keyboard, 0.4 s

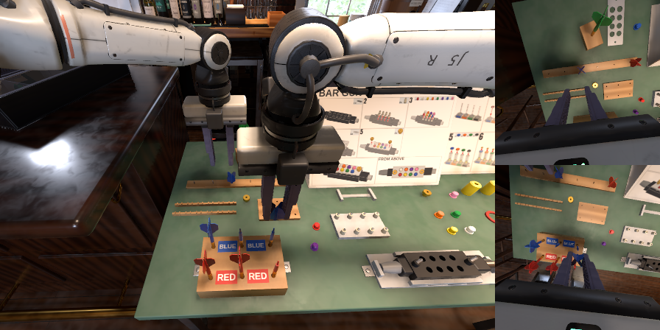R 52 313 207, 0 100 0, 100 0 4, 24. L -67 357 393, 0 100 -1, 100 0 4, 35. Base. Camera 1351, 0 69 72, 100 0 0

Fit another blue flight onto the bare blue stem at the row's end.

R> x24 L> d13 f41 w34
